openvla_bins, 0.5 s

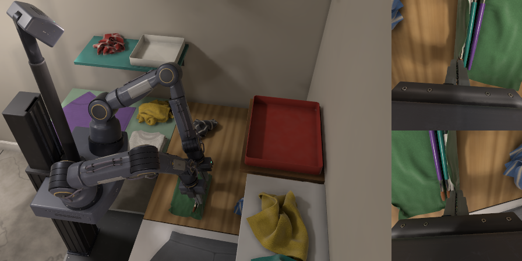R 17 310 1610, 29 73 62, 93 -7 -36, 2. L 46 222 1700, 29 72 63, -93 6 36, 2. Base. Camera 2154, -2 -71 -70

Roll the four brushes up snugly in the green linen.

114 135 139 123 144 112 9 113 134 140 122 144 113 9 128 128 128
